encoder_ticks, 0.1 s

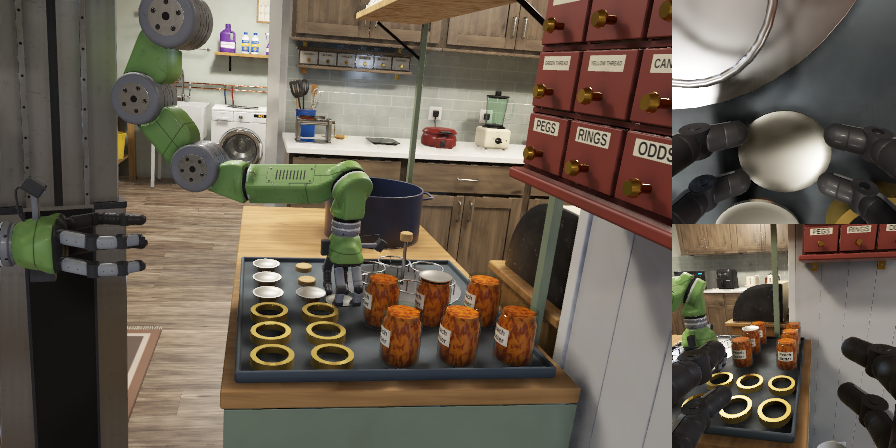R joints 5 -51 83 45 122 -93 14, 436 40 231, 31 95 0, 95 -31 0, 81, tips 18 -49 147, 18 48 147, -18 48 147, -18 -48 147. L joints 49 -22 54 64 141 116 -109, 318 493 10, 0 0 -100, 93 -36 0, 47, tips 18 32 133, 18 -31 133, -18 -31 133, -18 31 133. Torso joints 810. Base. Camera 1209 -170 485, -78 56 -27, 57 82 7
2105,1464,2997,2562,3432,995,2211,81,18,-49,147,18,48,147,-18,48,147,-18,-48,147,2605,1793,2657,2781,3649,3369,812,47,18,32,133,18,-31,133,-18,-31,133,-18,31,133,810,0,0,2048

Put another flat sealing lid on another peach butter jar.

2105,1464,2997,2562,3431,996,2211,81,18,-49,147,18,48,147,-18,48,147,-18,-48,147,2606,1791,2658,2782,3649,3369,811,32,18,30,132,18,-29,132,-18,-29,132,-18,28,132,810,0,0,2048
